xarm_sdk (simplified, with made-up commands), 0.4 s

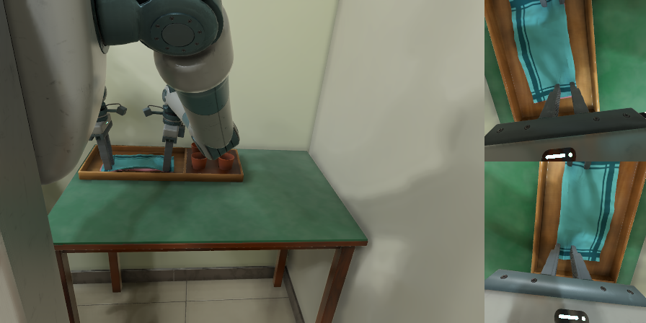R 696 -233 22, 2 12 -99, 100 -9 1, 26. L 715 -36 22, -1 -12 -99, -100 9 0, 25. Base. Camera -385 -221 591, 86 -23 -45, -21 -97 9
right.set_servo_cartesian([695.8, -232.5, 22.3, 179.6, -7.0, 84.6])
right.set_gripper_position(173)
left.set_servo_cartesian([715.0, -36.1, 22.0, -179.9, -6.8, -95.2])
left.set_gripper_position(167)
base.move(0.0, 0.0, 0.0)

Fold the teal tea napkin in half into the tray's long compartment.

right.set_servo_cartesian([689.8, -232.1, 18.0, 180.1, -7.3, 84.6])
right.set_gripper_position(102)
left.set_servo_cartesian([708.3, -35.4, 17.5, -180.2, -7.2, -95.1])
left.set_gripper_position(96)
base.move(0.0, -0.1, 0.0)
